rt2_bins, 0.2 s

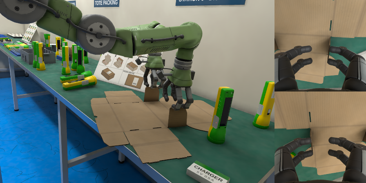R 593 -98 77, 0 13 -99, -1 99 13, 40, tips 18 -28 129, 18 28 130, -18 28 130, -18 -27 129. L 592 105 78, 0 -14 -99, -1 99 -14, 41, tips 18 28 129, 18 -28 130, -18 -28 130, -18 27 129. Base. Camera 222 -737 355, 31 90 -31, 95 -30 7

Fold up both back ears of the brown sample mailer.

0 128 144 123 128 128 128 168 128 128 128 128 129 129 128 129 129 128 128 128 128 112 123 128 128 128 167 128 128 128 128 128 128 128 128 128 128 129 127 128 128 128
